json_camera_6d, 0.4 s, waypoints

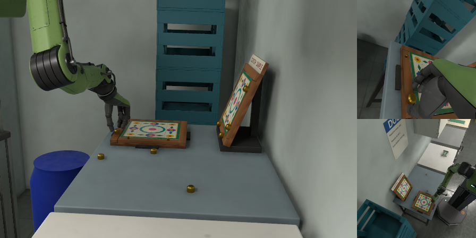R -222 26 1305, -3 96 28, 52 -22 83, 33, tips 15 23 124, 24 71 126, 6 70 125, -10 40 66. Base. Camera 1283, 3 -96 -27
{"arm": {"position": [-0.222, 0.026, 1.305], "rotation": [-0.855, -0.168, 0.491, 0.518, -0.221, 0.826], "gripper": 0.033, "thumb": [0.015, 0.023, 0.124], "index": [0.024, 0.071, 0.126], "middle": [0.006, 0.070, 0.125], "ring": [-0.010, 0.040, 0.066]}, "base": [0.000, 0.000, 0.000]}

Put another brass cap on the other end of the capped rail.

{"arm": {"position": [-0.103, 0.050, 1.200], "rotation": [-0.878, -0.380, 0.292, 0.389, -0.208, 0.898], "gripper": 0.033, "thumb": [0.015, 0.023, 0.124], "index": [0.024, 0.071, 0.126], "middle": [0.006, 0.071, 0.125], "ring": [-0.010, 0.040, 0.066]}, "base": [0.000, 0.000, 0.000]}
